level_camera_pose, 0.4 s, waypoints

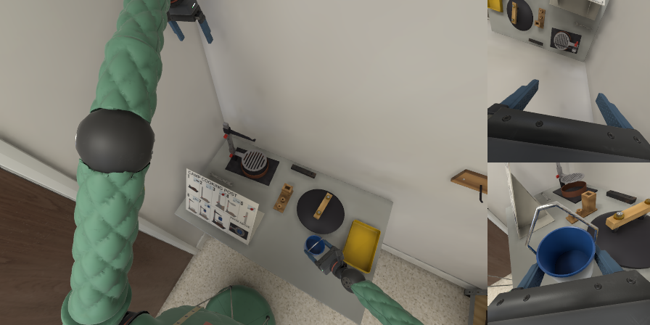R 208 1102 175, -51 50 70, 80 0 59, 82. L -210 410 736, 15 98 11, -90 9 43, 110. Base. Camera 1222, -9 86 50, 99 11 0
R552775294449550570580500559082 L447603434515598511410509543110 B500500500

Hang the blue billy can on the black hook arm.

R550775297447550568579500562072 L447602434
